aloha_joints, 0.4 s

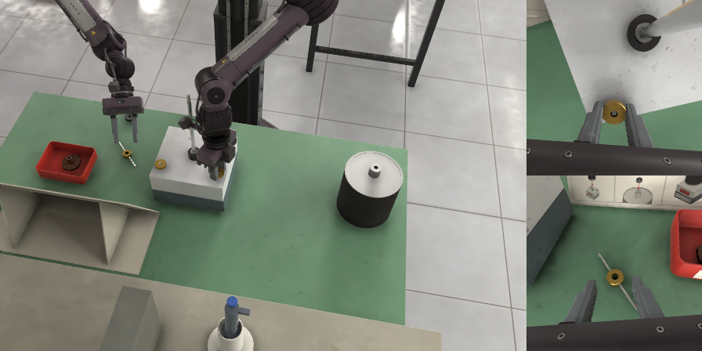R joints 48 62 -122 103 36 -27 -109, 420 -232 800, 73 23 -64, 28 -96 -2, 44. L joints 94 9 -128 70 -55 16 -135, 551 79 899, 0 0 -100, -94 34 0, 27. Torso joints 821. Base. Camera 1376 309 2025, -59 -8 -80, -18 98 4
[1.648, 0.154, -2.242, 1.220, -0.960, 0.283, -2.356, 0.24, 0.834, 1.074, -2.131, 1.806, 0.629, -0.463, -1.900, 0.40, 0.821, 0.000, 0.000, 0.000]

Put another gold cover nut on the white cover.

[1.642, 0.155, -2.242, 1.220, -0.959, 0.278, -2.348, 0.34, 0.819, 1.062, -2.100, 1.783, 0.604, -0.460, -1.903, 0.40, 0.822, 0.000, 0.000, 0.000]
